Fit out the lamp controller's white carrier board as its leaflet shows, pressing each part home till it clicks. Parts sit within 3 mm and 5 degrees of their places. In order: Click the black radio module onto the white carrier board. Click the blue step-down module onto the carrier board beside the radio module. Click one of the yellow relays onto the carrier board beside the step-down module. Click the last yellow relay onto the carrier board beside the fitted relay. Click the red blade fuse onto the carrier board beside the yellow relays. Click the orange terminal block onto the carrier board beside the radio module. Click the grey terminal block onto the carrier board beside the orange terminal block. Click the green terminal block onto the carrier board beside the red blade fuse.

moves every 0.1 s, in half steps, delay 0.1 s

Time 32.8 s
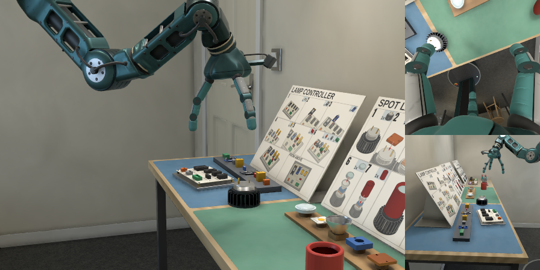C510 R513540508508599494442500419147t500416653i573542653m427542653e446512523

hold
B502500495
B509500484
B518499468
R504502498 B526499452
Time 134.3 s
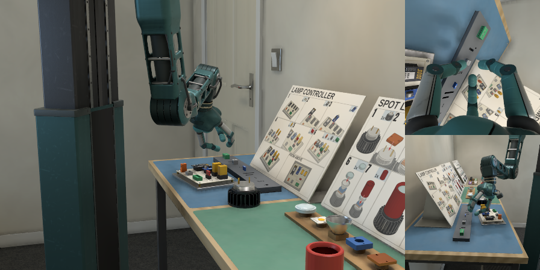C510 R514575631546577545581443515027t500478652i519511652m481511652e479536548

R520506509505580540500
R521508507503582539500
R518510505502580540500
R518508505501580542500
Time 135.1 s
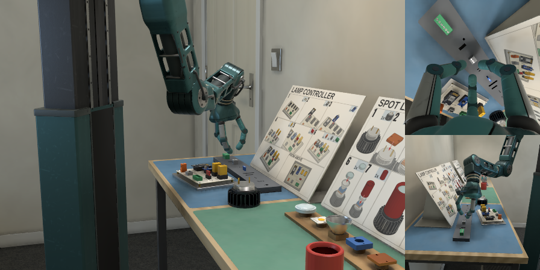C510 R521579633517598503556492418027t500478652i519511652m481511652e489531560

R511506502501540522500
R507506500501526514500
R504504500500512507500
hold
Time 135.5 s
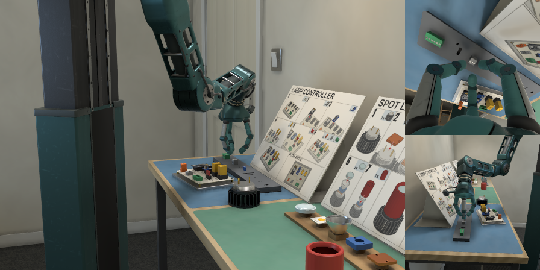C510 R524581634500600500528500404027t500478652i519511652m481511652e493529562

hold
hold
R501506498
R501512498
R501520498500502500500
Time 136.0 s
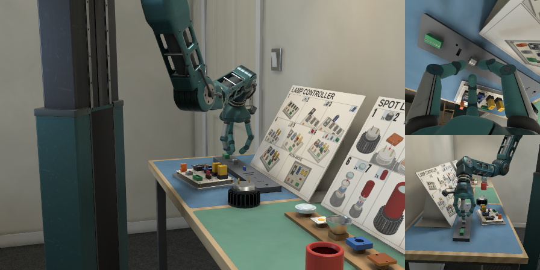C510 R524581634500600500527500404027t500478652i519511652m481511652e493529562

R501522498
R501522498
R501520498
R500516500
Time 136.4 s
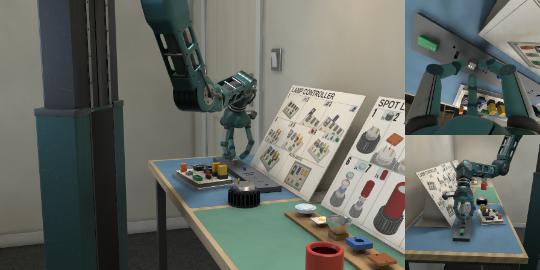C510 R524586633500600500526500404027t500478652i519511652m481511652e493529561

R500510500
R500504500
hold
hold
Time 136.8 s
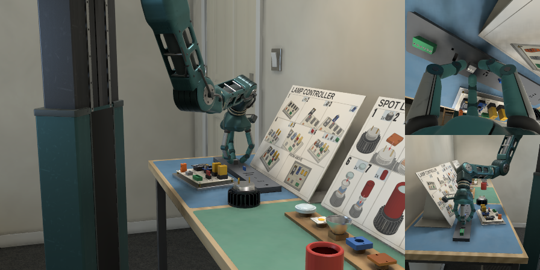C510 R524588633500600500526500404027t500478652i519511652m481511652e493529561

Rt500502500i498499500m501499500
Rt500504500i496498500m503498500
Rt500504500
Rt500504500i496498500m503498500
Rt500504500i496498500m503498500
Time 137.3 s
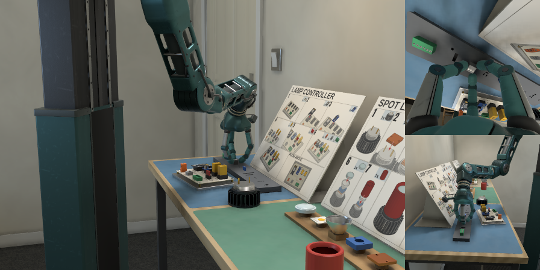C510 R524588633500600500526500404020t500482652i516509652m483510652e493529561

Rt500504500i496498500m503498500
Rt500501500i499499500m501500500
Rt500504497i494497496m505497497
Rt500508495i489494493m510494494
Rt500511495i486492492m513492493
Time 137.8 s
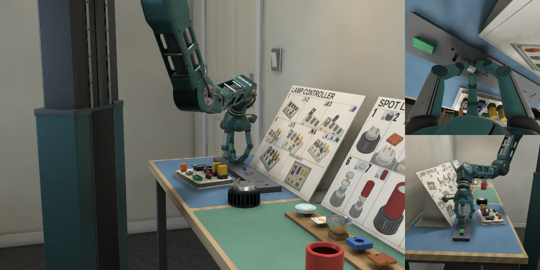C510 R524588633500600500526500404016t500483652i514508653m485509652e493529561

Rt500510496i487493493
hold
hold
R500492500
